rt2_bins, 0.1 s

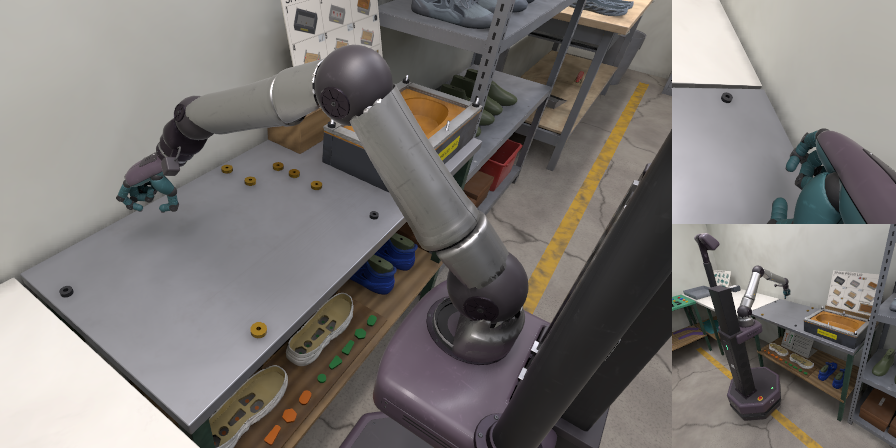R 692 137 910, 0 0 -100, 80 60 0, 19, tips 17 23 106, 17 71 108, 7 44 74, -10 40 66, -21 39 59. Base. Camera -1 533 1509, 41 -65 -64, -81 -58 7

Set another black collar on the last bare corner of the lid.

0 130 147 126 128 128 131 204 128 128 128 128 128 128 128 128 128 128 128 128 128 128 128 128 128 128
